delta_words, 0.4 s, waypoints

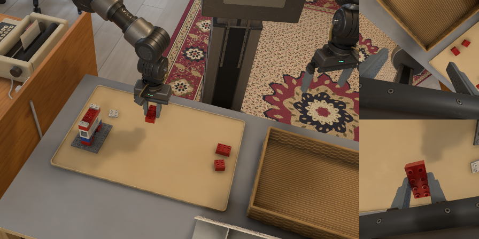R -25 987 912, 0 100 0, -98 0 21, 30. L 460 753 833, 0 100 0, -96 0 -28, 110. Camera 1087, 5 74 67, 100 -7 0

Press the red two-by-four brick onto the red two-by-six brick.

R left 134 up 38 near 24 cw 3 close 11 L right 0
